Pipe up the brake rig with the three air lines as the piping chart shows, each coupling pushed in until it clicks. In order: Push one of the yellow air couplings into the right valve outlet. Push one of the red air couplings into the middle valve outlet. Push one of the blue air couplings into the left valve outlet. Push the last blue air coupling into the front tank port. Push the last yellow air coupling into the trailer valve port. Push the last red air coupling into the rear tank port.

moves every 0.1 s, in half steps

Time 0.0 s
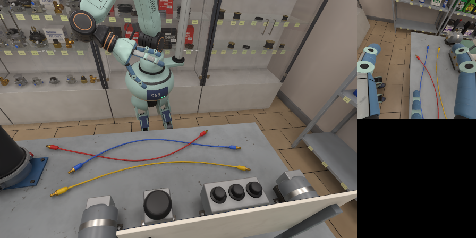C543 R482581401586550503488526404142t500418647i571541647m429541647e463507467

hold
B502503495
B507509482
B513517466
B518523453
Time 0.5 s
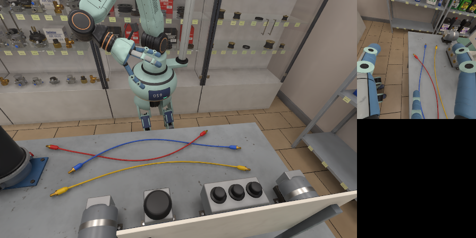C543 R481581400587550497482526405142t500418647i571541647m429541647e466507466

B522527444
B522528444
B520525450
B515519462
B508510479
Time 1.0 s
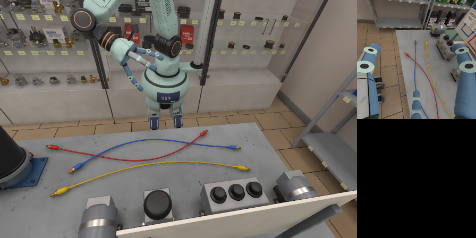C543 R481581394584550482465526410142t500418647i571541647m429541647e477507463

hold
hold
hold
hold
hold
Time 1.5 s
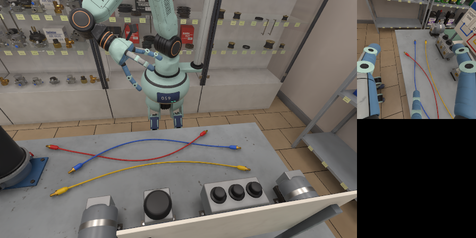C543 R480581395584550481465526410142t500418647i571541647m429541647e477507463

hold
hold
R509504495500500504500t500511500i491495500m509495500
R519508488502500511500t500512500i490494500m510494500
R536514475503500520500t500511500i490495500m510495500
